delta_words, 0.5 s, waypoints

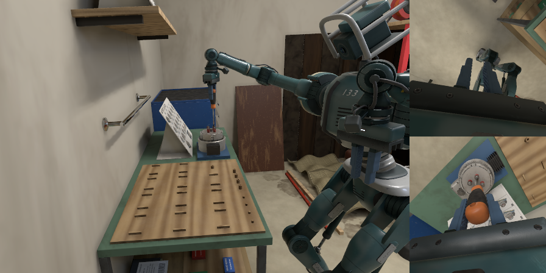R 29 225 1377, 0 100 0, -38 0 -92, 33. L 329 270 519, 1 100 0, -45 1 90, 21. Base. Camera 536, -1 30 95, 100 5 0

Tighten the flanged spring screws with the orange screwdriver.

R right 2 down 7 away 1 cw 12 close 6 L right 0 B500500500
